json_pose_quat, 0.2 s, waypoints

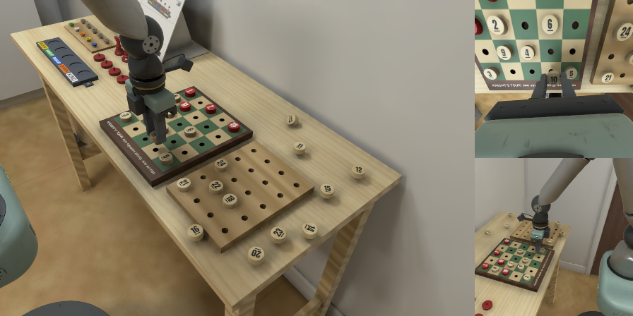R 433 17 69, 0 0 -100, 9 -100 0, 27. Camera 159 -577 588, 48 56 -68, 78 -63 4
{"arm": {"position": [0.433, 0.017, 0.069], "rotation": [0.002, 0.999, 0.043, 0.001], "gripper": 0.027}}

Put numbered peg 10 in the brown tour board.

{"arm": {"position": [0.428, 0.023, 0.066], "rotation": [0.001, 0.999, 0.044, 0.001], "gripper": 0.000}}
